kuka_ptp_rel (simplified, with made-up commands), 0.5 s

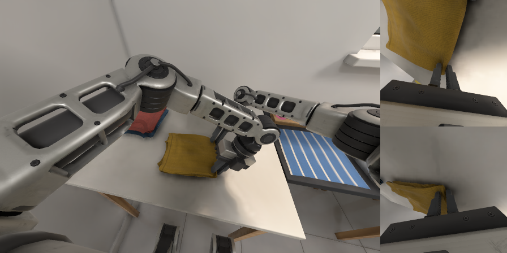R joints 79 18 -95 62 -63 78 -150, 475 -32 20, -34 39 -86, 6 -90 -43, 14. L joints 94 -15 -117 74 109 -90 90, 343 -43 19, -15 42 -89, 7 -90 -44, 13. Torso joints 304. Base. Camera 120 14 440, 70 12 -70, 17 -99 0

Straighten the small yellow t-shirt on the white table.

R: GRIP(12.8)
L: PTP_REL {A1 0.15, A2 0.41, A3 0.12, A4 0.69, A5 -0.18, A6 0.43, A7 0.23}
L: GRIP(15.7)
